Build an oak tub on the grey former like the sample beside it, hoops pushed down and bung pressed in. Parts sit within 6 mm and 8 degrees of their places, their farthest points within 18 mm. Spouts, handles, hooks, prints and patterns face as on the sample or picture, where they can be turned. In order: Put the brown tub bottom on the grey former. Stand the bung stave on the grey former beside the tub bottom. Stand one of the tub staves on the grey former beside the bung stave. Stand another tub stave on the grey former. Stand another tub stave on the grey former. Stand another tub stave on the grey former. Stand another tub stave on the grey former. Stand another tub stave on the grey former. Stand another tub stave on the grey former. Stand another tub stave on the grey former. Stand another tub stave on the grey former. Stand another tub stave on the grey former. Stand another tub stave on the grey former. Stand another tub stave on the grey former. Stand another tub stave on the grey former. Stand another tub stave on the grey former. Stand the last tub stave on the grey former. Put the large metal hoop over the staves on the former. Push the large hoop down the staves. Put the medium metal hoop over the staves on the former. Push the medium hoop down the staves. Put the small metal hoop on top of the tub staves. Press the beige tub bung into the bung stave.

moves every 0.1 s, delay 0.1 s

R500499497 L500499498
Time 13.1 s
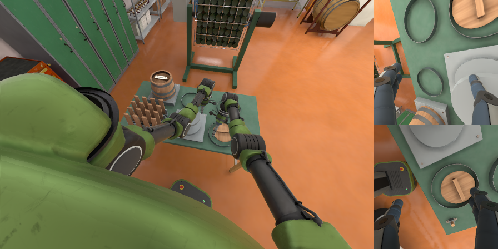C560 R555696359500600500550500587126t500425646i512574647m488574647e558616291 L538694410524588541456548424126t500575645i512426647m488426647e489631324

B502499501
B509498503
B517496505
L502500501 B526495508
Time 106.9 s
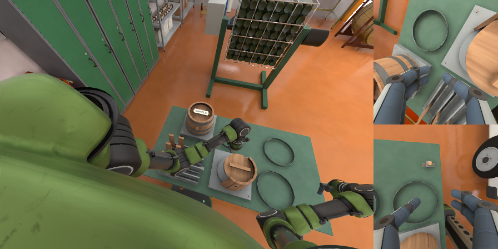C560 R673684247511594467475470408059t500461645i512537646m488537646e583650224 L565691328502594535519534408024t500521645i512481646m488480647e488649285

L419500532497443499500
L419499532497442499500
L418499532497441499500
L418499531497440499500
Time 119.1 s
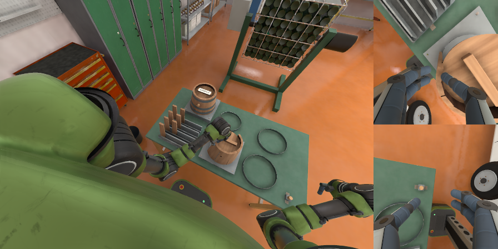C560 R673684247511594467475470408059t500461645i512537646m488537646e583650225 L548696332481598493593521531019t500519645i512482646m488482646e473654281

L435487541500481500500t500502501
L430494543500479500500
L428499544500479501500
L428501544500478501500
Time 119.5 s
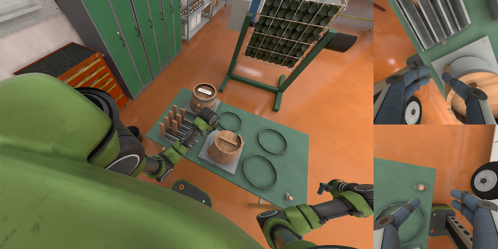C560 R673684247511594467475470408059t500461645i512537646m488537646e583650224 L529690344483598489585520549023t500521645i512480646m488481646e467655280

L429502544500478501500
L429503543501478500500
L428504543501479500500
L428507543501479501500
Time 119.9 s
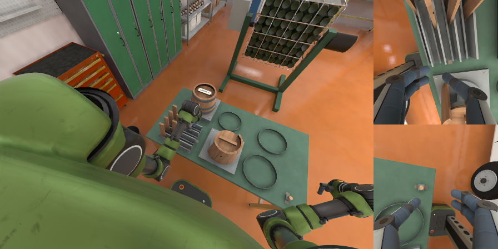C560 R674684247511594467475470408059t500461645i512537646m488537646e583650224 L506691359486598485570521568024t500521646i512480646m488480646e463655281

L431512542501480501500
L436518538501482501500
L451524528501486501500
L468529518501491501500
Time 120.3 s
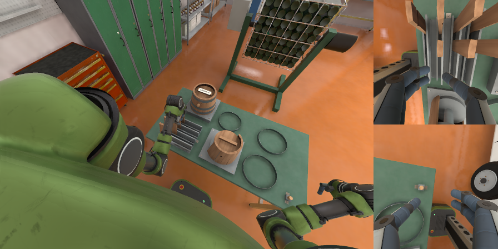C560 R674684247511594467475470408059t500461645i512537646m488537646e583650224 L482695374490598482551520584024t500521646i512480646m488480646e461654286

L484526508
L493520502
L497512499
hold
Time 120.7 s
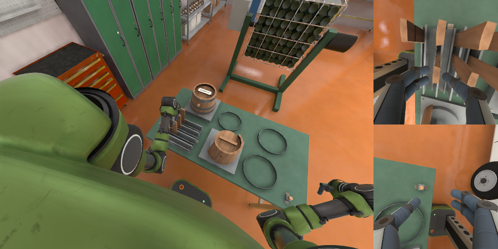C560 R674684247511594467475470408059t500461645i512537646m488537646e583650224 L476703377491598482546520587024t500521646i512480646m488480646e460654286

hold
hold
hold
Lt500494500i500504501m500504501
L500500499499500500500
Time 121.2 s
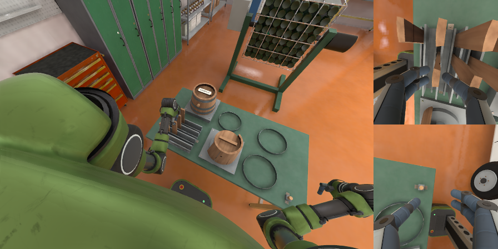C560 R674684247511594467475470408059t500461645i512537646m488537646e583650224 L476704377490598483546520587024t500521646i512480646m488480646e460654286

Lt500494500i500504500m500505500
Lt500494500i500506500m500506500
Li500506500m500506500
L499499500t500499500i500502500m500502500
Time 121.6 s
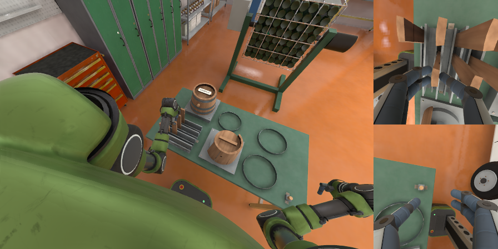C560 R674684247511594467475470408059t500461645i512537646m488537646e583650224 L476704377490598482546521587012t500514646i512485647m488485647e460654286

L499498500t500494497i500503498m500504498
L500497500t500489495i500506497m500507497
L502490499t500487494i500509496m500509496
L506482499
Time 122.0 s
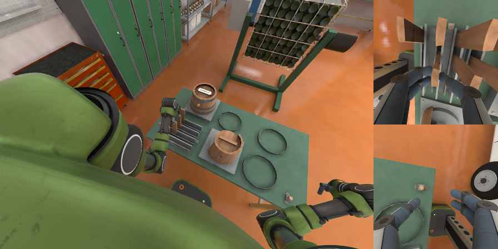C560 R674684247511594467475470408059t500461645i512537646m488537646e583650224 L476704377490598481546521586009t500512645i512486647m488487647e460654287

L514469497t500487494i500510496m500511495
L524459492500501500500t500488495
L540457483500508500500
L554462472500516500500
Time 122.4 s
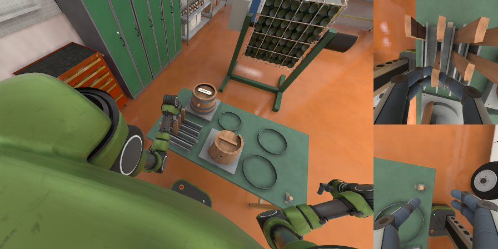C560 R674684247511594467475470408059t500461645i512537646m488537646e583650224 L482694376490598482546521586008t500512645i512487646m488487646e462654287

L565473462500528499500
L569482456500536499500
L568490453500542498500
L566496453500545498500
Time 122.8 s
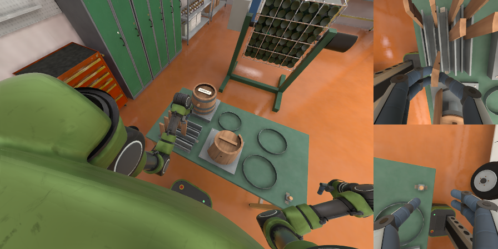C560 R674684247511594467475470408059t500461645i512537646m488537646e583650224 L499686366486598486566520572008t500512645i512487646m488487646e464654285

L564504453500546498500
L563512454500546498500
L561525458500544499500
L557535463499539499500
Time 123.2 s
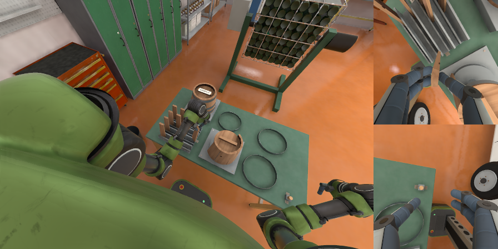C560 R673684247511594467475470408059t500461645i512537646m488537646e583650224 L521686351481598495593519530008t500512645i512487646m488487646e467654282

L550536473499529499500
L542530482499518499500
L532519491500509499500
L522511496
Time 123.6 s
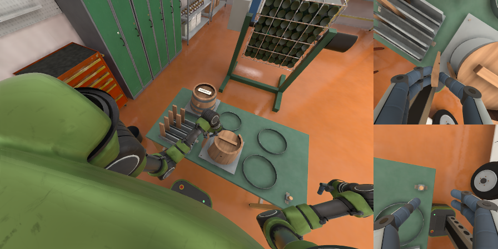C560 R673684247511594467475470408059t500461645i512537646m488537646e583650224 L539696341481598501598519494008t500512645i512487646m488487646e471654283

L512505499
hold
L501500499
L499499499
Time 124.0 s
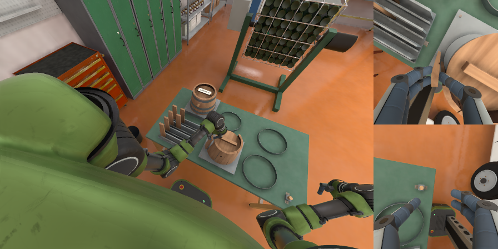C560 R673684247511594467475470408059t500461645i512537646m488537646e583650224 L545699341481598502598519491008t500512645i512487646m488487646e474653284

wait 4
L498500500
hold
hold
L502502499500501500500
L506504498
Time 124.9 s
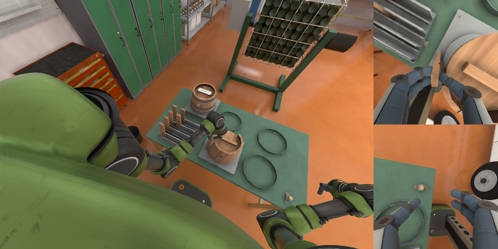C560 R673684247511594467475470408059t500461645i512537646m488537646e583650224 L545700341481598502598519491008t500512645i512487646m488487646e474653284

L509504497
L510504497
L507503497
L503504497
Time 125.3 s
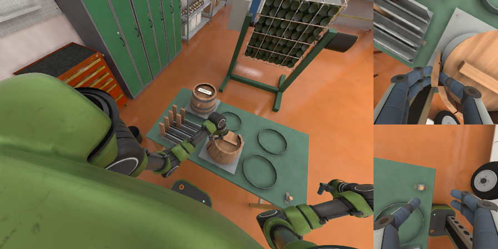C560 R673684247511594467475470408059t500461645i512537646m488537646e583650224 L548701340481598502598519490008t500512645i512487646m488487646e475653285

L501504498
L501504498500500501500
L501503499
hold
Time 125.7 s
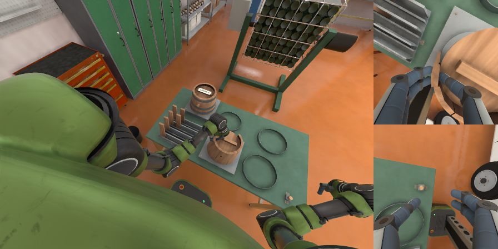C560 R673684247511594467475470408059t500461645i512537646m488537646e583650224 L549703339481598502598519491008t500512645i512487646m488487646e476653285

hold
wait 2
Lt500494498i500505498m500505498
L498499499t500499500i500501500m500501500
Lt500502500i500499500m500499500
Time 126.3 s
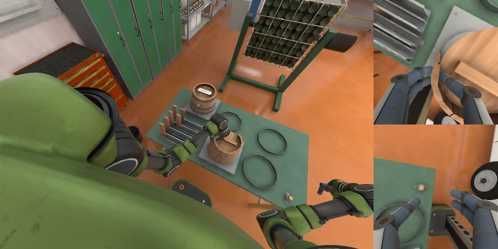C560 R673684247511594467475470408059t500461645i512537646m488537646e583650224 L549703339480598502598520491010t500513645i512486647m488486647e476652285

L498497499t500503500i500497500m500498500
L499491500t500504500i500496500m500496500
L497482502500499500500t500506500i500494500m500495500
L487471511500493500500i500497500
L474465522500486499500i500498500
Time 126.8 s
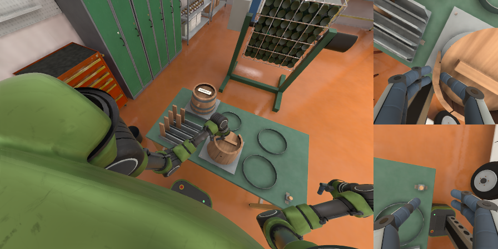C560 R673684247511594467475470408059t500461645i512537646m488537646e583650224 L549700339480598502598520491018t500517645i512482647m488483647e476652285

L456470536500477499500
L442480547500471500500t500501500
L434491553500466500500
L431497556500464500500
